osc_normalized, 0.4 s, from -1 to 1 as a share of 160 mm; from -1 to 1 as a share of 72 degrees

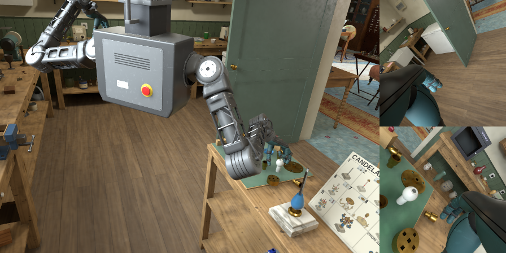R 318 -514 136, -20 -21 -96, 67 -74 3, 72, tips 15 4 124, 24 90 125, 6 90 125, -10 40 66. L 325 501 572, 0 0 -100, -100 0 0, 96, tips 15 12 123, 21 -106 124, 4 -106 125, -13 -107 122. Base. Camera -868 -588 861, 81 37 -46, 44 -90 6

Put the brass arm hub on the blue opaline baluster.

[-0.100, -0.012, -0.206, 0.177, -0.274, -0.188, -0.50, 0.000, 0.000, 0.000, 0.000, 0.000, 0.000, 0.000, 0.000, 0.000, 0.000, 0.000, 0.000, 0.000, 0.000, 0.000, 0.000, 0.000, 0.000, -1.00, 0.000, 0.000, 0.000, 0.000, 0.000, 0.000, 0.000, 0.000, 0.000, 0.000, 0.000, 0.000, 0.000, 0.000, 0.000]
